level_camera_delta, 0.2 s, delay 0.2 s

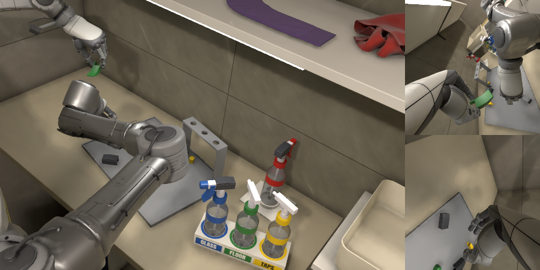R -181 841 1025, 66 74 13, -50 30 81, 42, tips 14 22 134, 25 79 135, 7 80 135, -11 43 72. L -249 660 1116, 19 96 21, -94 12 31, 8, tips 16 -33 134, 17 -66 136, 7 -48 68, -11 -47 60. Base. Camera 976, 6 63 78, 99 -10 0

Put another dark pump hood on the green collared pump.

R471531499511551532500t500500500i500501500m500500500r500500500 L499500502500499499492t501477492i504522491m500501500r500500500 B500500500
